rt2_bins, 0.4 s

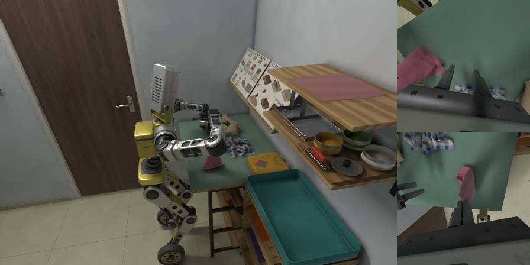R 336 -47 1025, 0 22 -98, 16 -96 -22, 2. L 341 193 907, 2 -32 -95, 51 82 -26, 43. Base. Camera 93 -1208 1826, 11 84 -53, 99 -16 -5

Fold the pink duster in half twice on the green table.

0 128 90 98 143 130 122 255 123 104 124 145 137 158 162 128 128 128
